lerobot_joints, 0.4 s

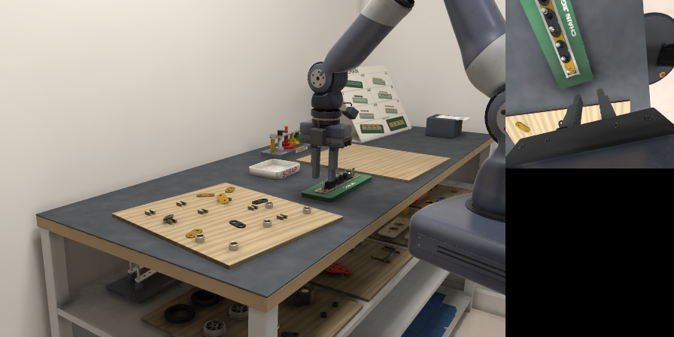R joints -13 38 98 -1 43 84, 463 88 73, 1 -1 -100, -94 -33 -1, 30. Torso joints 501. Base. Camera -371 875 381, 79 -56 -25, -57 -82 1
{"j1.pos": -12.5, "j2.pos": 38.2, "j3.pos": 98.4, "j4.pos": -0.8, "j5.pos": 43.0, "j6.pos": 83.9, "grip.pos": 27, "t1.pos": 501.4, "forward.pos": 0.0, "left.pos": 0.0, "turn_left.pos": 0.0}

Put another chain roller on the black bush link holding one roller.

{"j1.pos": -24.0, "j2.pos": 38.0, "j3.pos": 101.2, "j4.pos": 0.1, "j5.pos": 40.4, "j6.pos": 94.7, "grip.pos": 27, "t1.pos": 501.4, "forward.pos": -0.1, "left.pos": 0.1, "turn_left.pos": 0.0}
